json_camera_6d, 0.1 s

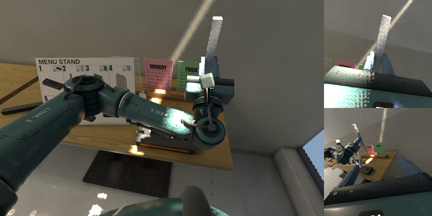R 404 101 221, -39 -57 73, 92 -22 32, 110. L 129 -129 400, 16 -89 44, 99 11 -12, 22. Base. Head 11 42. Camera 518, 0 -74 -67
{"right": {"position": [0.404, 0.101, 0.221], "rotation": [0.021, -0.795, -0.606, 0.923, -0.218, 0.318], "gripper": 0.110}, "left": {"position": [0.129, -0.129, 0.400], "rotation": [-0.062, -0.450, -0.891, 0.986, 0.112, -0.124], "gripper": 0.022}, "base": [0.000, 0.000, 0.000], "head": [0.188, 0.737]}

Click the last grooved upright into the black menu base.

{"right": {"position": [0.404, 0.101, 0.221], "rotation": [0.021, -0.794, -0.607, 0.922, -0.219, 0.318], "gripper": 0.110}, "left": {"position": [0.130, -0.097, 0.434], "rotation": [-0.055, -0.450, -0.891, 0.986, 0.117, -0.119], "gripper": 0.000}, "base": [0.000, 0.000, 0.000], "head": [0.188, 0.737]}
